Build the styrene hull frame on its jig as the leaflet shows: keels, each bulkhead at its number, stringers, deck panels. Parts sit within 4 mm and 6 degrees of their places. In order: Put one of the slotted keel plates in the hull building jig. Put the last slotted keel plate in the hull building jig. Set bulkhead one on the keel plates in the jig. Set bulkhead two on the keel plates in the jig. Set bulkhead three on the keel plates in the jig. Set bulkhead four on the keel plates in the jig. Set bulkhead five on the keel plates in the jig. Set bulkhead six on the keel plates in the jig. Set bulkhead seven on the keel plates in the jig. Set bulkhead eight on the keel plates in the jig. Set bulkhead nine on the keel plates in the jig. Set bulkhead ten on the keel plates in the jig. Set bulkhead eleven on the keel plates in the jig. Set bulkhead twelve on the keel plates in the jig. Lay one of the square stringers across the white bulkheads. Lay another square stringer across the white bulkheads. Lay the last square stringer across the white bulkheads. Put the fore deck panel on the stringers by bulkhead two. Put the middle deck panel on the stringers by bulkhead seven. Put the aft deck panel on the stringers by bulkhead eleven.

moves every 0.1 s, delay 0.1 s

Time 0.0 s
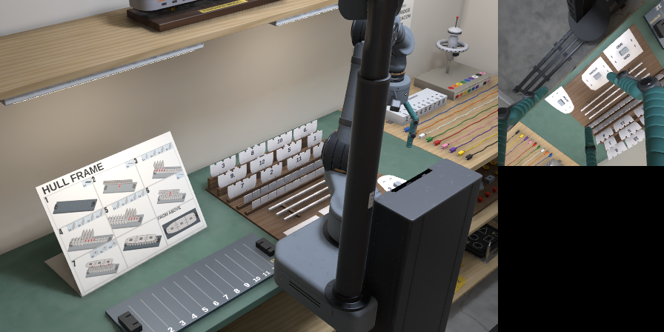C531 R597716634500600499425499434128e572617587

hold
R500503500
R500510500e500509500
R500518500e500518500
R500523500e500522500
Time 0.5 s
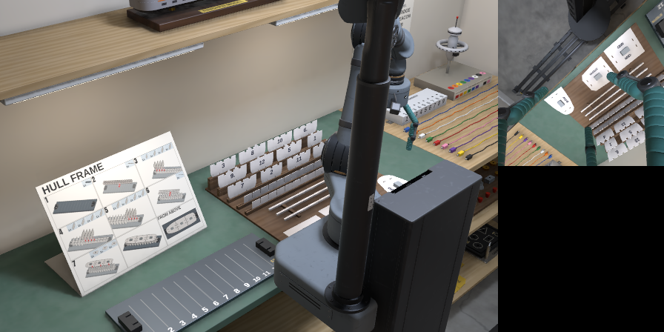C531 R597722634500600499425499434128e572621587

R500522500e500521500
R500518500e499520499
R500510500e499514498
hold
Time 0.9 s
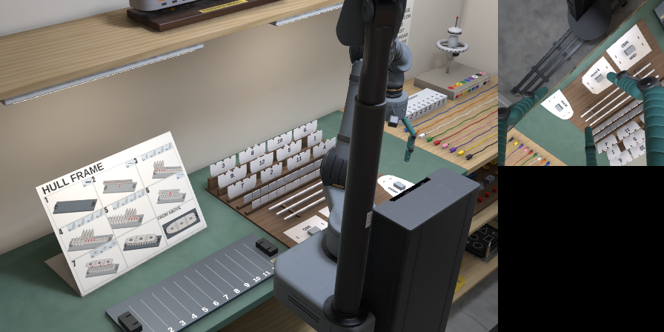C531 R597728634500600499425499434128e572629587

hold
hold
hold
R498501501500500500460
R492504506500497500460
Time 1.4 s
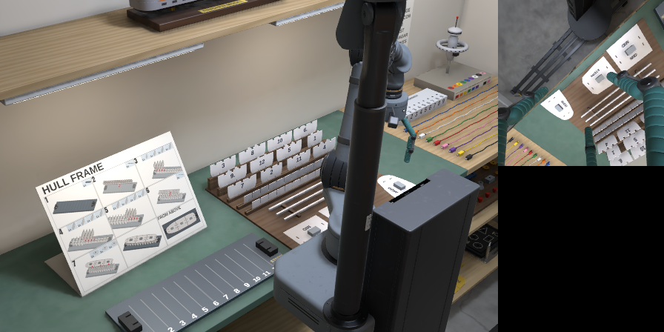C531 R597728634500600499425499434127e571629587

R486508511500494500460
R482511515500489500460
R481512516500484500460
R482511515500481500460
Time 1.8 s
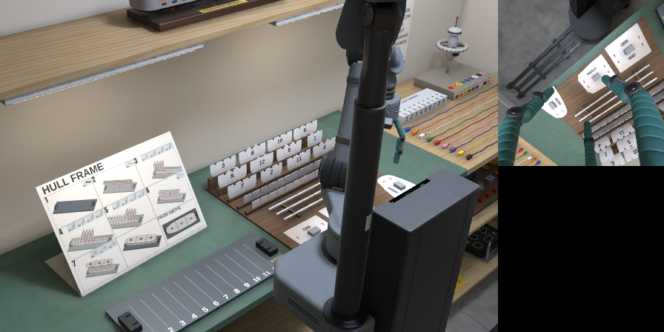C531 R591732639500600499433499425100e570631592

R483510514501481500460
R482511514501481500460
R482511514501481500460
R482510514500481500460
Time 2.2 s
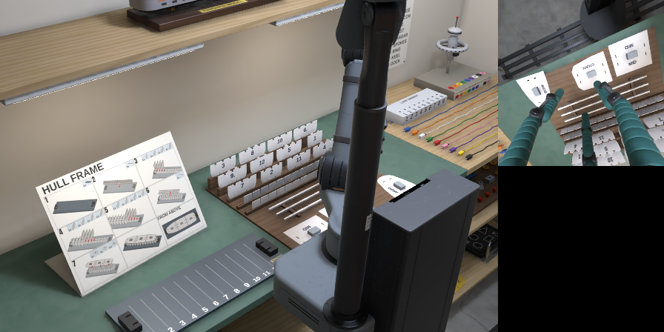C531 R583736645500600499458499409063e567633597

R482510515500481500467
R482510515501481500500
R482511514501481500500
R482510514501481500500
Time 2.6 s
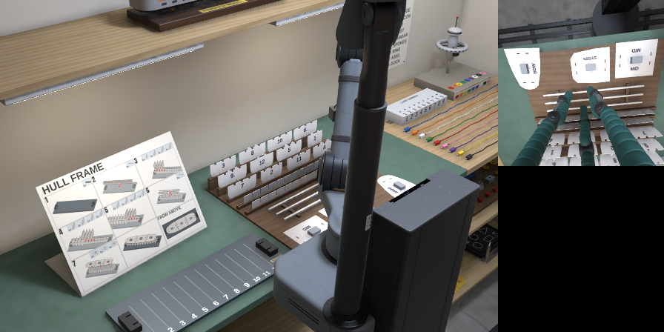C531 R575741651500600499486499401027e564636603

R483510514500481500500
R483511514500482500500
R483511515501482500500
R482510514501481501500
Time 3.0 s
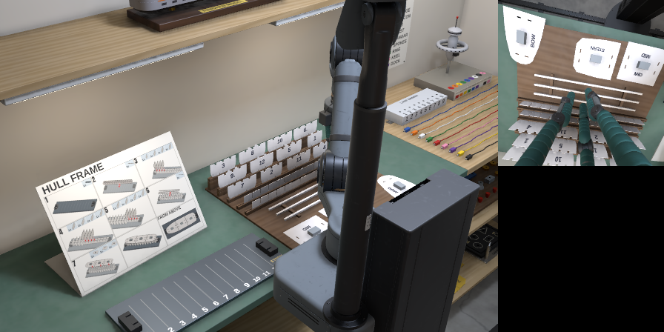C531 R567746657501600499514499401026e561640609

R482510514501481500500
R483510515501481500500
R482510514500481500500
R483511514500481500500
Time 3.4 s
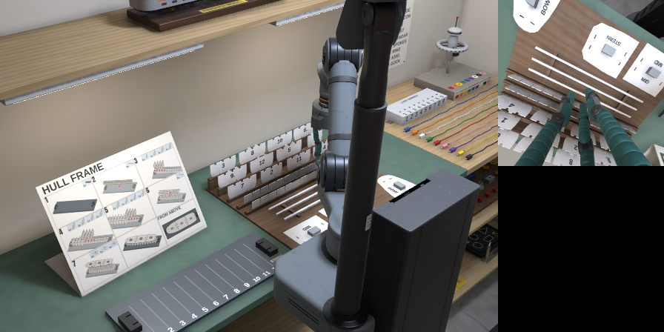C531 R559751664501600499545499411026e557644615

R482512514501482500500
R482513515501485501500
R482514515500489501500
R486514511500494500500
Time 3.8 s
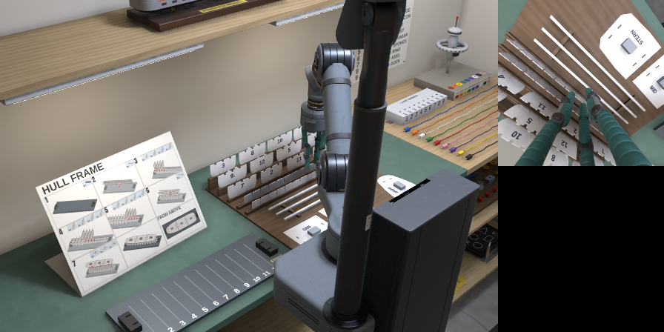C531 R552756670500600500563500423026e553651621

R491512507
R495507504
hold
hold
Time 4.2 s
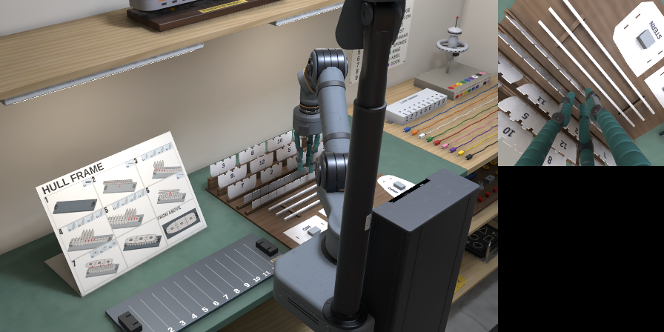C531 R548760672501600500566499425026e551654623

hold
hold
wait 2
R498506497
R495513495
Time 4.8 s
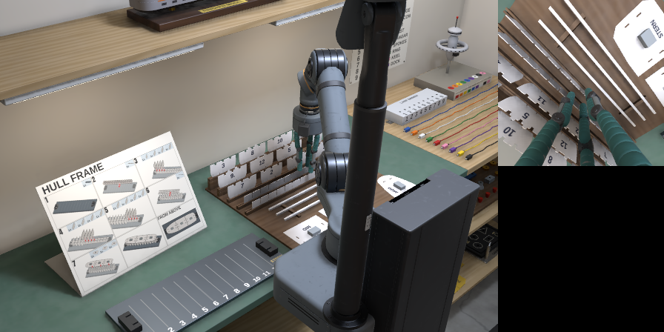C531 R548761672500600500566500425026e551654623

R494518496
R496519497
R499517498
R500512500
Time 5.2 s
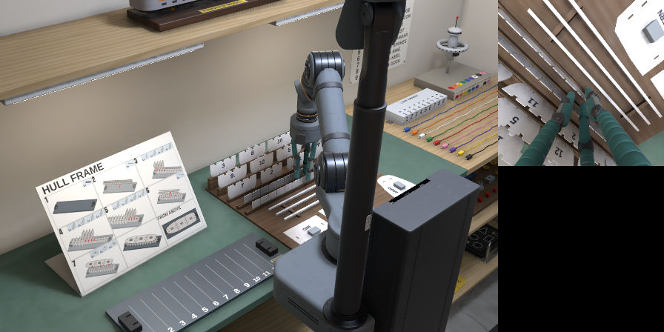C531 R546769670500600500566499425026e550657625

R500506500
hold
R500500500
hold
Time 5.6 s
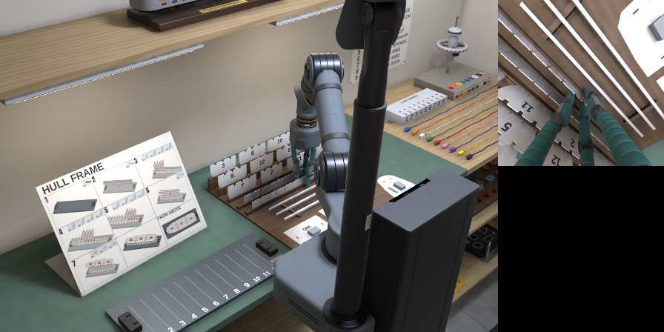C531 R546770670500600500566500425026e550658625

R500500500500500500474
hold
hold
hold
hold
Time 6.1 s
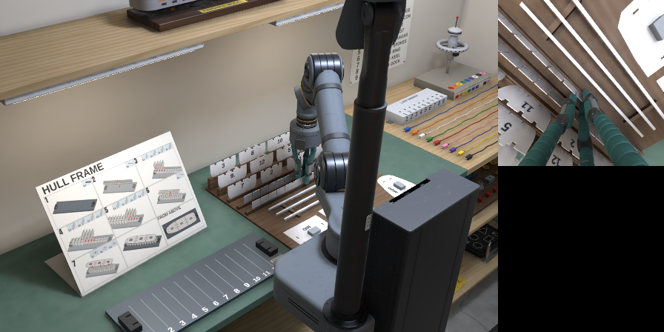C531 R546770670500600500566500425007e550658625

hold
hold
hold
R500499500
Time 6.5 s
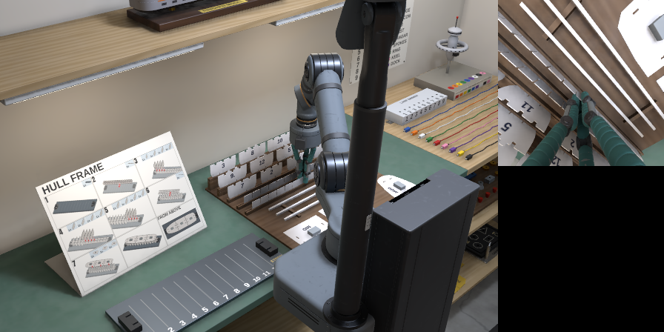C531 R546770670500600500566500425005e550658625

R500492500
R500484499
R498483496
R495486491
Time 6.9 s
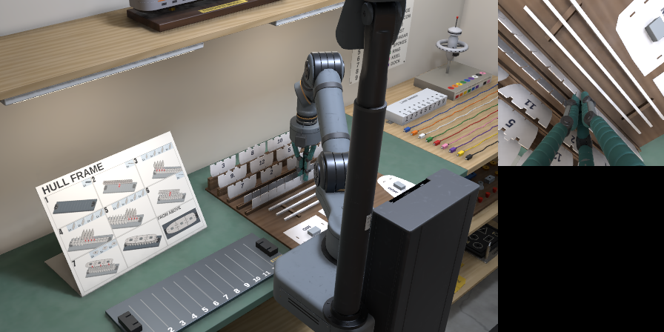C531 R546766670500600500566500425005e550654623

R487491478
R480494465
R476496457
R474497453
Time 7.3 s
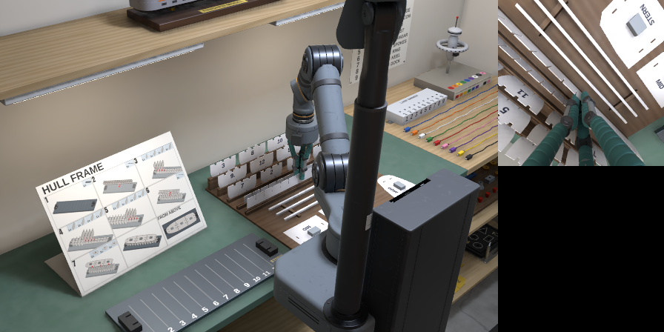C531 R539762657500600501566500425005e545646615

R474498452
R473499451
R473499451
R472499452
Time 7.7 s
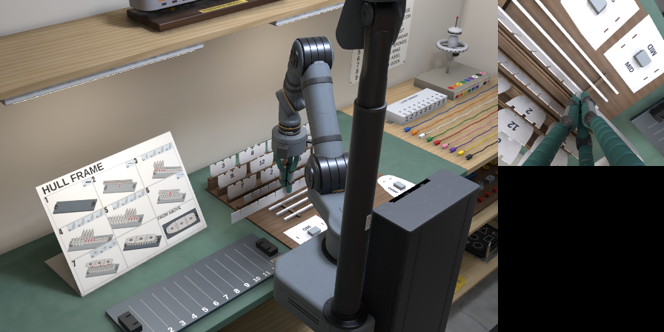C531 R528761638500600501566500425005e536638603

R471498453
R470498453
R470499454
R470499454
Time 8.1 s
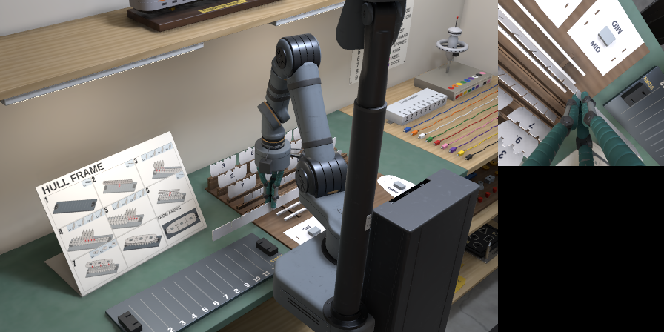C531 R516760618501600501566500425005e526634590

R469498454499500501500
R469498456e475495469
R475499465e475498471
R481500474e479499475
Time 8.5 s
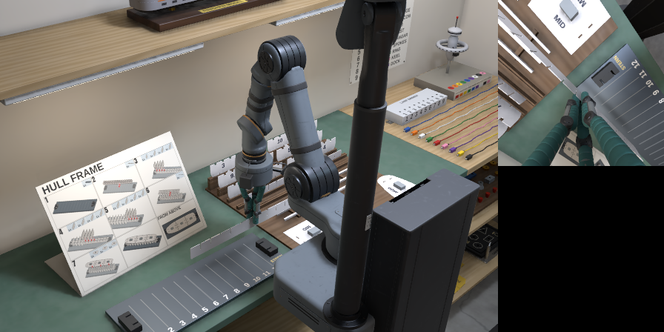C531 R502760597500600500566500425005e516631577

R484499479e484500477
R484499478e485500477
R478499470e483499473
R470498461e479499466
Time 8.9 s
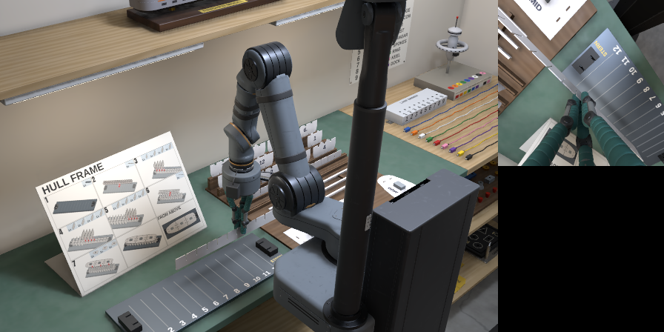C531 R496759588500600500566500425005e509631566

R466498456e478501460
R466498456e479502459
R469499459e482503461
R473499464e485504466
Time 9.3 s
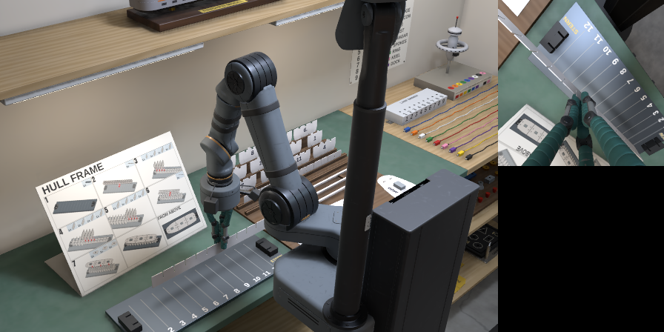C531 R480759568500600501566500425005e500632549

R477501469
R480503475
R486505482
R491507488
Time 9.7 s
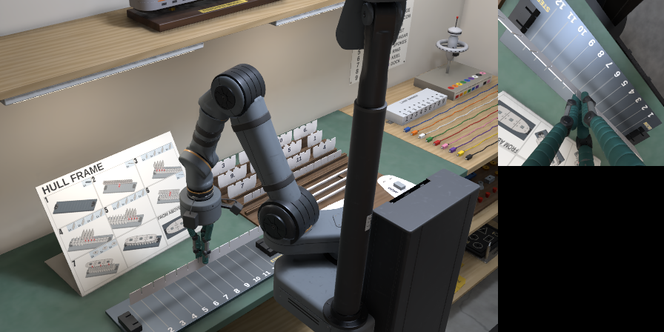C531 R472760557501600501566500425005e495634540

R496505494
hold
hold
hold
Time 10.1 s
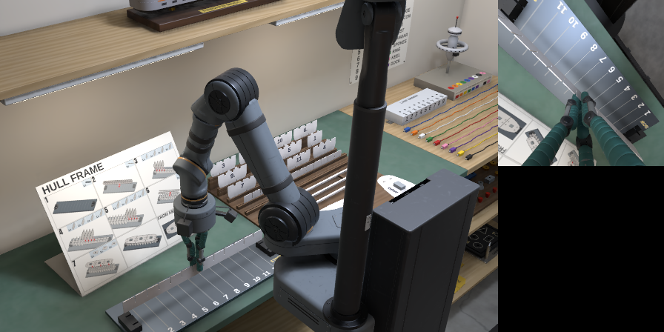C531 R470761555500600500566500425005e493634540

hold
hold
hold
R500503501
R501505502499500499500
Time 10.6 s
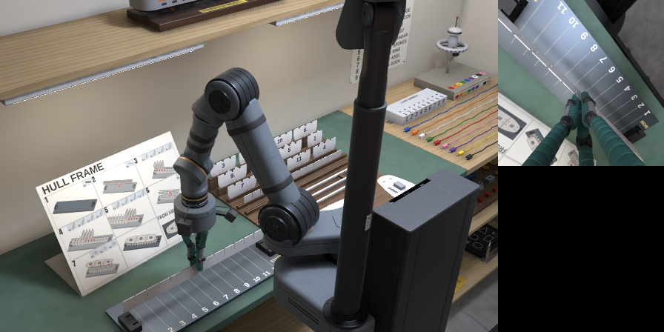C531 R471762555500600500566500425005e493635540

R501506502
R501505501500500499500
R500503500
R500501500
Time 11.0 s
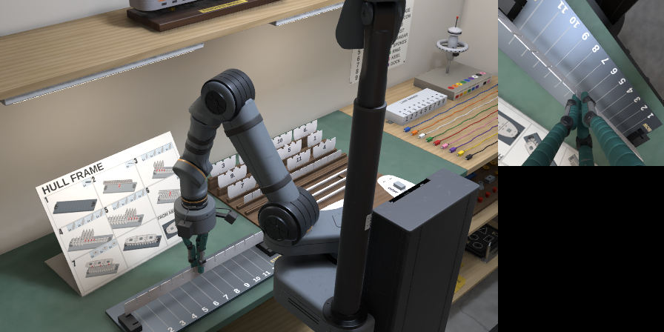C531 R471764556502600500566499425005e491636542

hold
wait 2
R501500500
hold
hold
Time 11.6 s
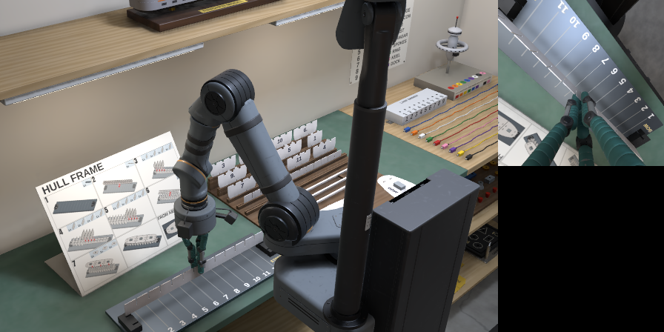C531 R471764556502600500566499425005e491636542

hold
R500502500
R500505500
R500506500
R500506500
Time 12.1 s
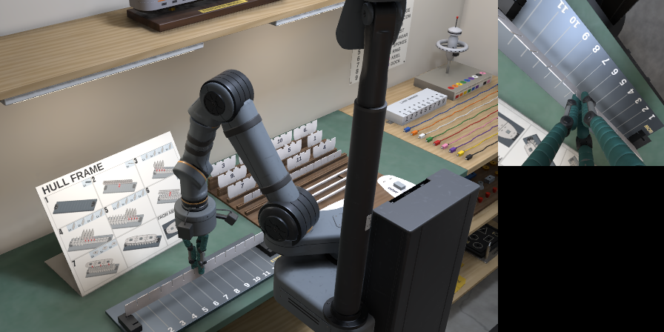C531 R471765556502600500566499425005e490637543

R500507500
R500508500
R500507500
R500505500
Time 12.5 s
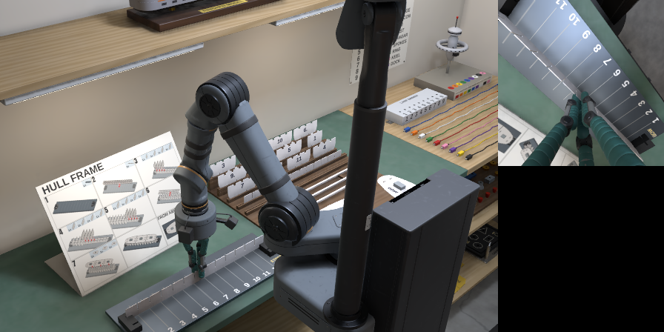C531 R471769556502600500566499425005e487639544

R500503500
hold
hold
R500502500500500500520
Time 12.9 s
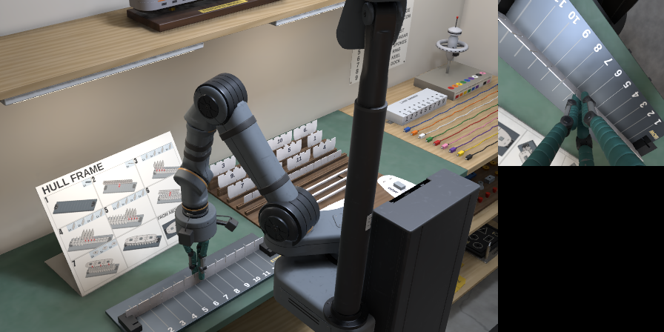C531 R471769556502600500566499425005e487639544

hold
hold
hold
hold
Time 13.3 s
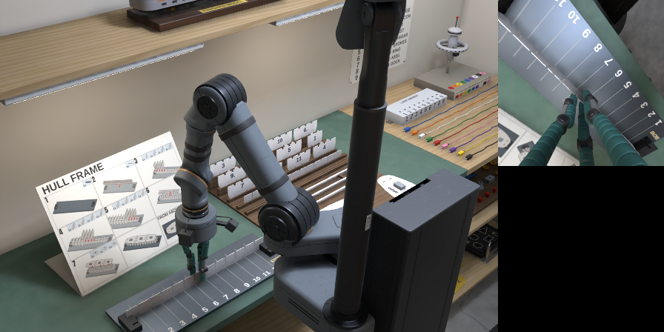C531 R471770556502600500566499425022e487640544

hold
R500495500
R500486500
R500481500
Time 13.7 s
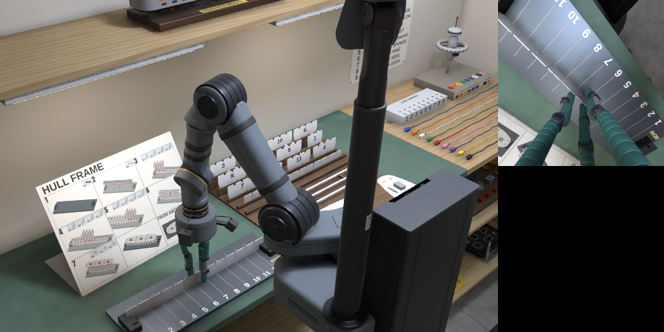C531 R471768556501600500566499425026e489638543

R501481501
R506485508
R514490518
R522494529
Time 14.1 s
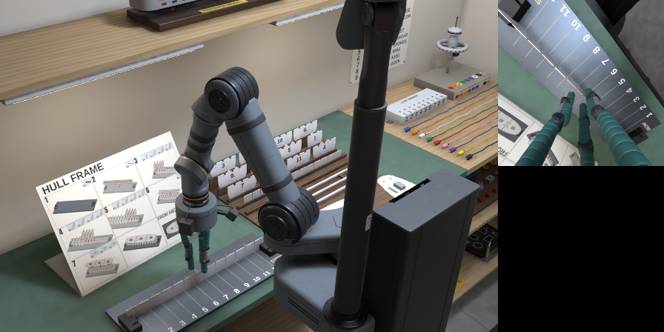C531 R473760558501600500566499425026e495633543

R529497538e517499522
R532498543e519501522
R533499543e518501525
R533499544
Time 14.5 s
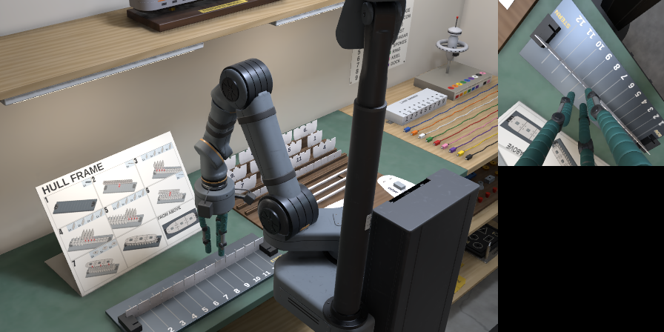C531 R487759577501600499566499425026e503633554

R533499545
R533499545
R532499544
R531499545
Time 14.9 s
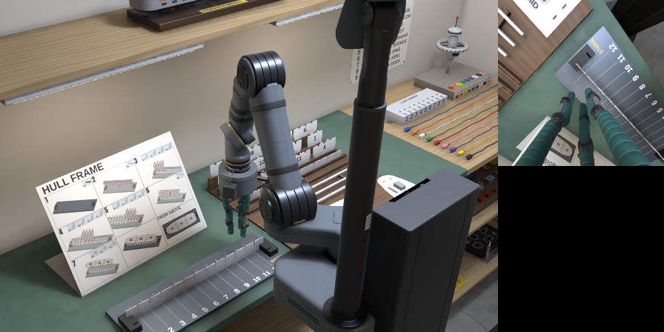C531 R499758594501600499566499425026e512634568

R530499545
R529499546
R529499546501500500500
R528499547
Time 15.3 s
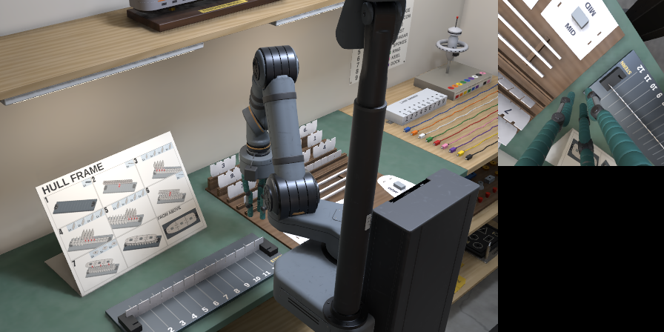C531 R514758616501600499566499425026e520636582

R526499547
R525499548
R524499548
R523498549
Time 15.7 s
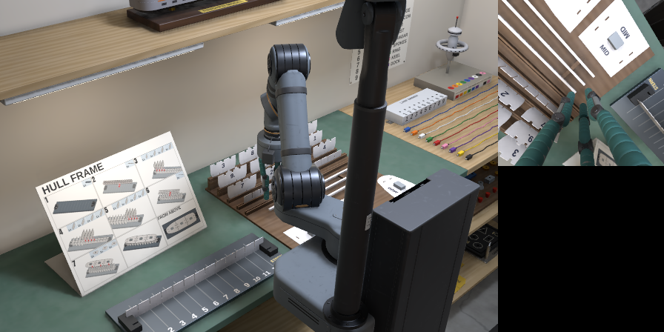C531 R525758637501600499566499425026e528641596

R523498550
R522499550
R521499550
R519499547
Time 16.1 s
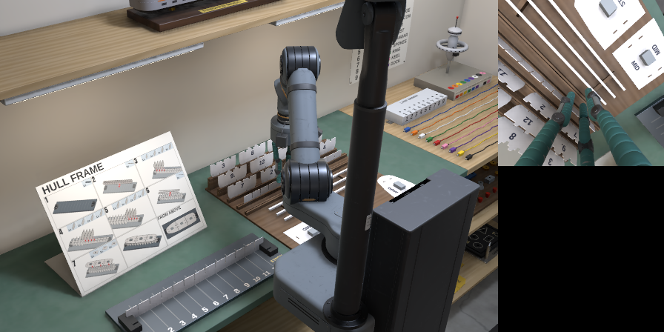C531 R533757656501600499566498425026e535649611

R517500544
R515501538502500501500
R512502531
R509504524
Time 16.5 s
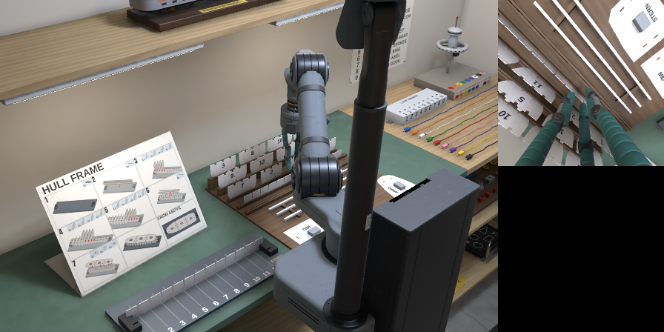C531 R541757674500600499566499425026e542658622

R506506517
R503506510
hold
hold
